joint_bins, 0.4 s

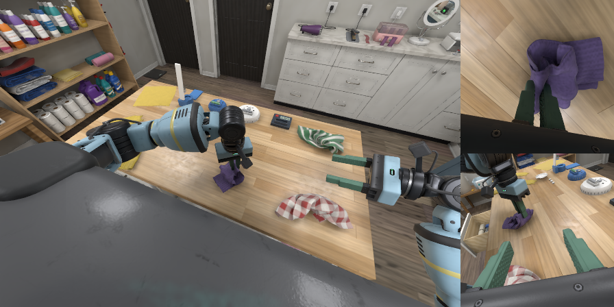R joints 37 28 -7 110 -88 79 -48, 464 -143 1017, 17 92 -34, 98 -18 -2, 68. L joints 76 34 -70 107 64 -95 100, 450 135 890, 5 -5 -100, -55 83 -7, 8. Torso joints 471. Base. Head 22 52. Camera 140 28 1384, 57 23 -79, 38 -93 0

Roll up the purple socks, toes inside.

128 128 128 128 128 128 128 158 118 149 143 159 125 142 149 10 128 128 128 128 128 128
